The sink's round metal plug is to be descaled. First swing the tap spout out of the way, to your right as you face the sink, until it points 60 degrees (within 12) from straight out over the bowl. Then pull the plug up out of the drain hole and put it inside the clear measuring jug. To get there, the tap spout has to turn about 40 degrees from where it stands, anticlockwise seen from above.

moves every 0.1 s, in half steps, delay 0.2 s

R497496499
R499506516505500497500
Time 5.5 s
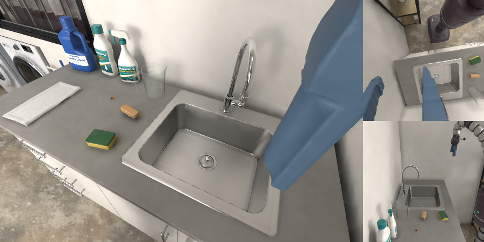C545 R523529264500600500410499543116e467453251

R504520540513500494500
R510534566520500490500
R515542586526500485500
R517550599532502482500
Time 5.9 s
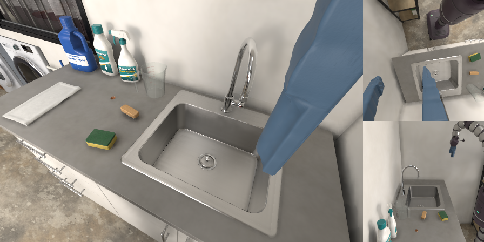C545 R524532270502600506410499543116e467454251

R516548601533502482500
R518546600535500481500
R518546602537500480500
R518548600535502481500
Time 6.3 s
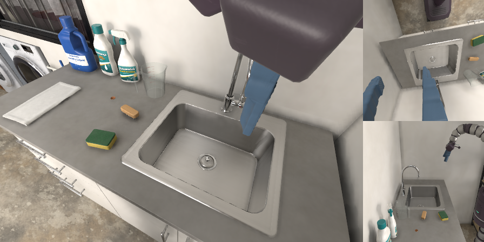C545 R529544291512596527410499544116e464456250

R518548600535502481500
R517546599535502481500e519546489
R517546599535502481500e528558489
R515548599536502483500e537572484
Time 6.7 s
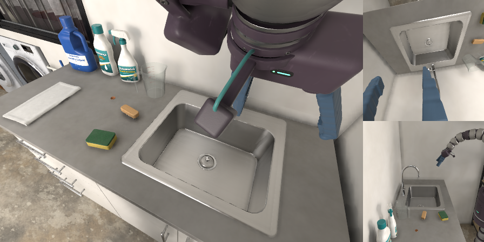C545 R533555313523584548410500544116e466464248

R518546600536502483500
R519546598533502482500
R519542595532502482500
R522540591528502484500
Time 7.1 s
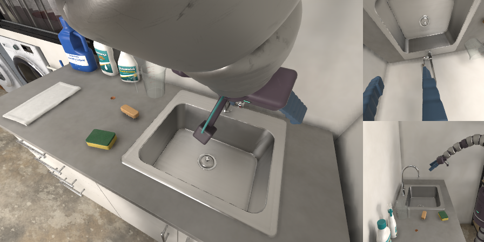C545 R538567335532568566410499545116e475478248

R530542585523502487500
R539544576515502490500
R542542568
R541536558505504496500
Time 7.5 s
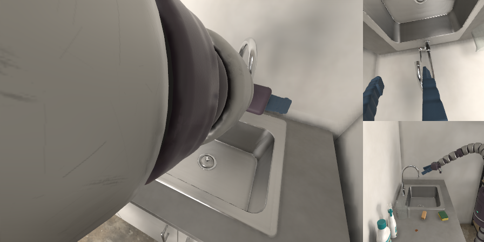C545 R543575353537554576410499544116e485502251

R537528549
R526514530e503518552
R512502510e501506520
R500494500503504496500e501502502
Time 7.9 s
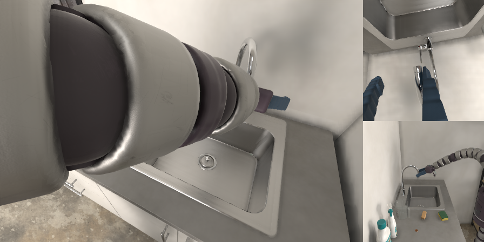C545 R553584367537551578410499544116e487514267

Re500504500
hold
R499498498
R511496495502498499500
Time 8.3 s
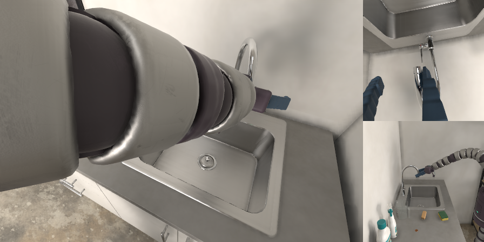C545 R554584368539550577411500545116e488514269

R531496490504496498500
R547496491505494496500e519520520
R551496495510490493500e528534526
R549492501513488494500e528544531
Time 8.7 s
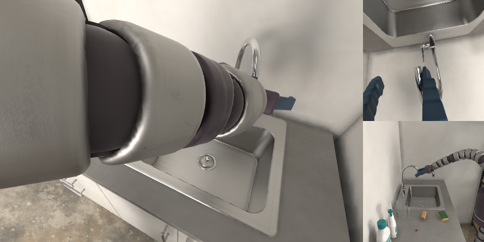C545 R558584367537548579410499543116e489516270

R550490502514488493500e534552528
R546490509514488493500e540556527
R547490510514488493500e545564525
R547490515514488493500e553568519
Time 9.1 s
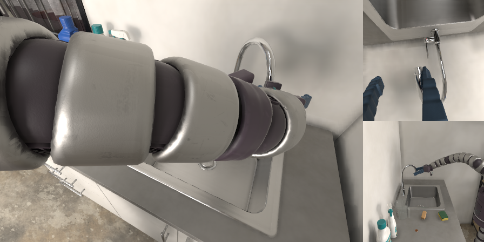C545 R570584368529540587405499532116e496524276

R545490516515490495500e555570509
R541492516515490495500e555576500
R526494512512494497500e539560499
R511496504508498498500e516532497
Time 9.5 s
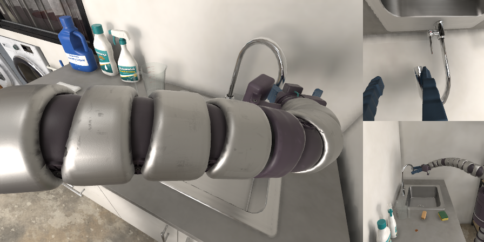C545 R580583372521532593402500522116e508538281

R500492500e504510500
Re499504498
hold
R489490487502502499500
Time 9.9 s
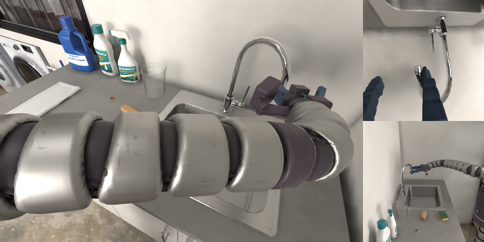C545 R583582373518528594402500519116e514545280

R475494463
R458488440
R444488425
R435490440496500500493
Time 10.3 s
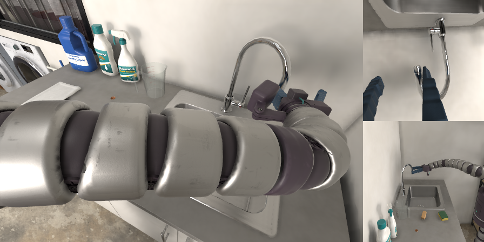C545 R580582368520526594402500521116e511542278

R430498480490500503500
R427502515488500503487
R425504538487502504500
R418506555485504505494
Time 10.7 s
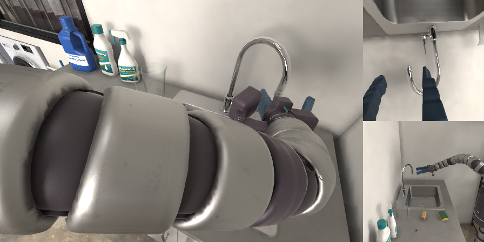C545 R566581360522529593403500523106e502530267

R411506568483506506500e472442525
R411506568482506504493e474444537
R413510564482506504500e465454546
R414508566483506506493e459464558
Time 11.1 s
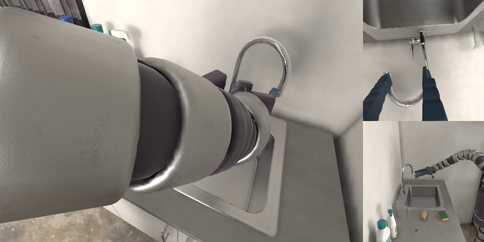C545 R548584373526538589404499529094e494520268

R414506566483506506500
R412506567485506505494
R412508567485506505500
R413508569484508503493
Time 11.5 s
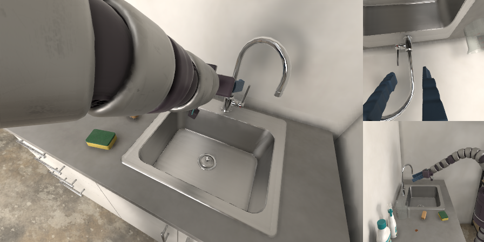C545 R530586388529549582406499534080e484513279

R415506568484510503500
R413504569484508503493
R422504560487508504500
R436504547490506503500
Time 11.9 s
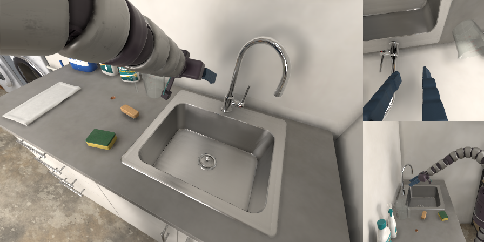C545 R513589402532559574408500539067e472509295

R448502539492504502500
R451502537492504502494e436482569
R446506540490506503500
R438506546491506504500
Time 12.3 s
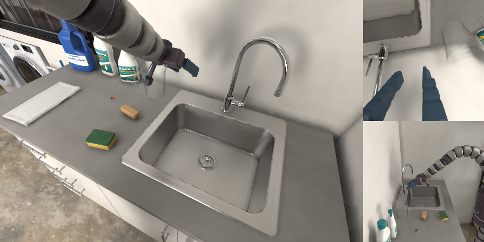C545 R501590413534565568410502543060e458501314

R432508548491506504493
R436506551490508503500
R429506559487508502494
R418504569487510502500
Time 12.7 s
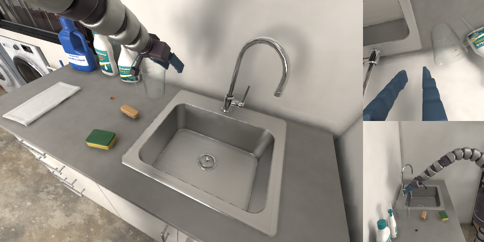C545 R488592422534571562411502547050e447502324

R416506570487512500493
R421506567487510500500
R428504562489510501497e425556574
R436504551493508499500e442556564
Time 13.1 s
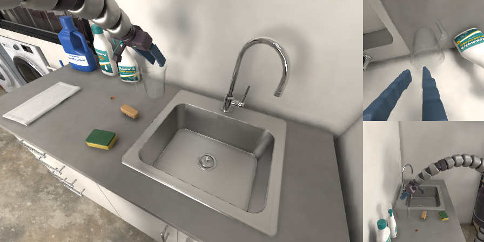C545 R471594436534578552414504551038e429508340

R449504541495506498500e459560549
R471502523497504499500e481546529
hold
R508494498
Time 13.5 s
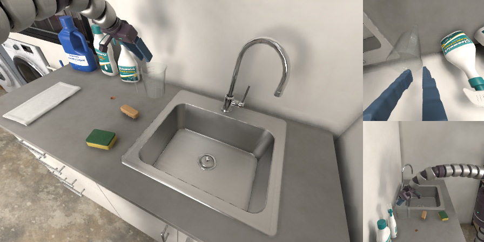C545 R457596447536582544416507555035e416519354

R506494495
hold
hold
R503494496
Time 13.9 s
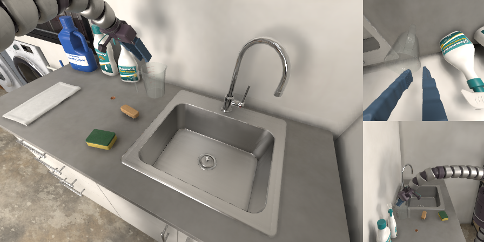C545 R457596448536582544417507555035e416522356

R503490496
R503490496
hold
hold
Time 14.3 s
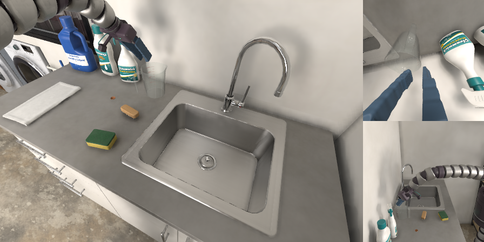C545 R457595448536582544417507555035e416521355

hold
R500498496
R500518491
R498540487
R499560494
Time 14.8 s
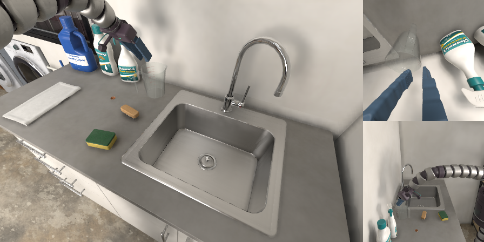C545 R457596447536582544417507555035e416521355

R504562500501500502492
R511552499
R515532495
R510514493500500500500
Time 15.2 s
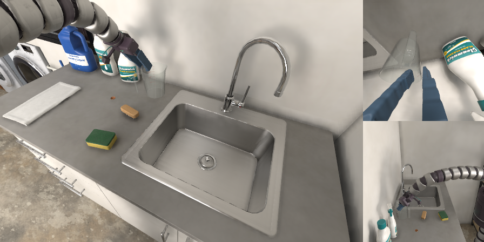C545 R457609447536582544417507555027e416526356

hold
hold
R500496496500500500474
hold
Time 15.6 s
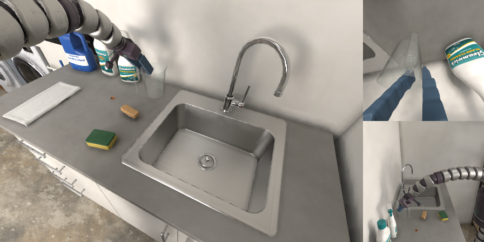C545 R459613446536582544417507555027e418529356

hold
hold
hold
hold
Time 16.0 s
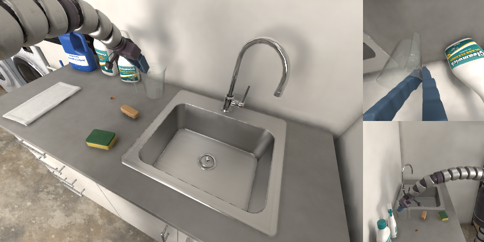C545 R459613446536582544417507555003e418528356

hold
hold
R500498496
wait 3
R493482490
R486468480
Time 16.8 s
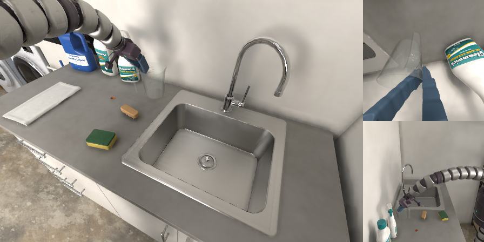C545 R459613446536582544417507555003e418528356

R471468463
R461486443
R455492440
R457496439
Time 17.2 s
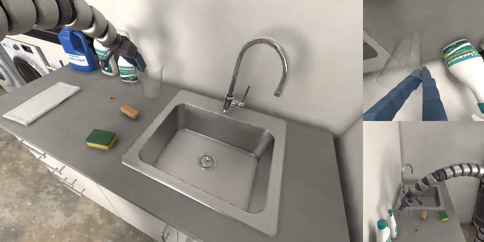C545 R456609444536581545417506555003e416520353

R462504449
R472512460496500502500
R483518475
R494518487496500502518
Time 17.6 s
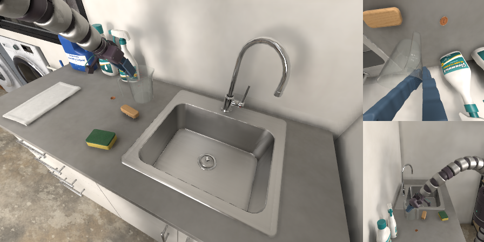C545 R445609430537581545417507555003e410511346

R497512495
hold
hold
hold
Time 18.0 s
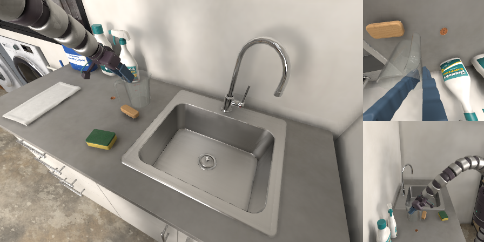C545 R442613427536582544417507555021e408511345

R501498497
hold
hold
hold
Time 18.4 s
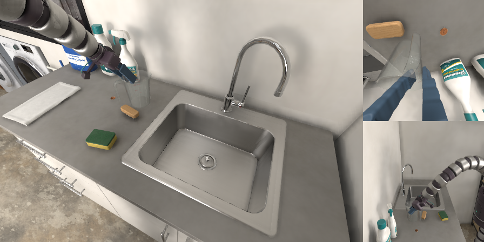C545 R442613427536582544417507555024e408511345

R495470498502500499508
R488440497
R493414490500502500500
R508408480498504501500
R535430467505508493500
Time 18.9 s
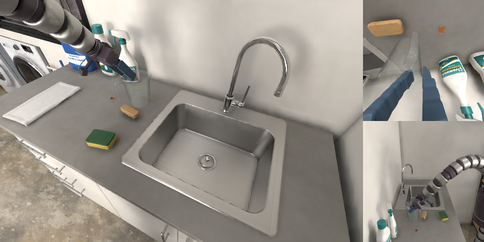C545 R441607427536582545416507554032e407507343

R566462457512514483500
R585486450514516482500
R592490446516514488503
R594494446516510492500
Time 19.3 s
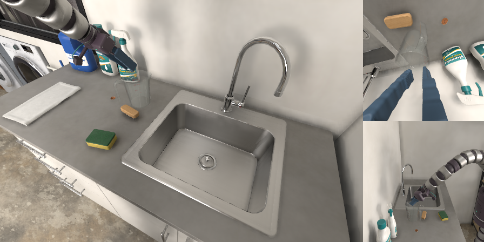C545 R448594421543577546420509560032e407498336

R595496443516508497500
R591496445516508501500
R589498446515504504500
R586498447516500510500
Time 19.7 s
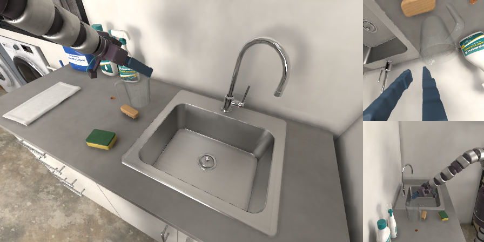C545 R468592410553567552426506567035e407499329

R583498446518498514500
R581498447519494520500e562528468
R577498452519490524503e613484476
R586502452512496521500
